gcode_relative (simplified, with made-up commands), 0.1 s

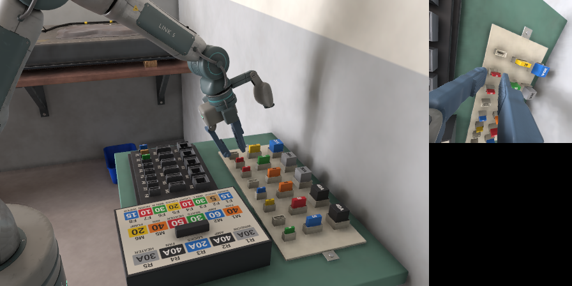R 609 225 868, 33 6 -94, 93 17 33, 28. Base. Camera 450 -644 1336, 10 88 -46, 99 -11 0

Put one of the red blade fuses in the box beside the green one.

G91 G1 X2.6 Y-0.3 Z-1.7
